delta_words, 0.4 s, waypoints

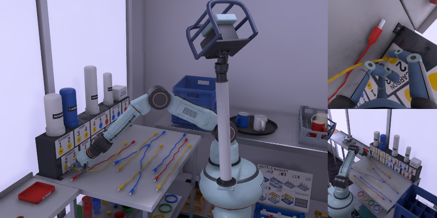R -444 856 1502, -66 71 25, -66 -71 25, 36, tips 0 28 102, 21 11 144, -23 10 146. Base. Camera 889, 1 33 94, 100 -2 0

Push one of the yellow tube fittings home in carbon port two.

R right 0 tipaway 0 close 12t500500499i489495499m513496498 B500500500
